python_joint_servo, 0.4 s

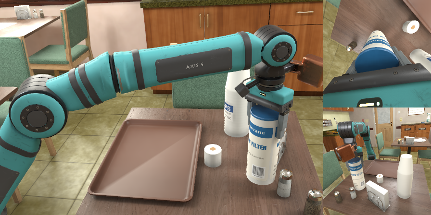R joints 30 33 53 0 93 -30, 857 -452 955, 0 0 -100, 0 100 0, 80. Camera 218 -871 1438, 51 71 -49, 78 -62 -8
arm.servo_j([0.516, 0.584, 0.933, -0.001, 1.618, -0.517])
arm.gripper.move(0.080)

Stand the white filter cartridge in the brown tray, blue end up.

arm.servo_j([0.511, 0.546, 0.990, -0.002, 1.598, -0.511])
arm.gripper.move(0.072)
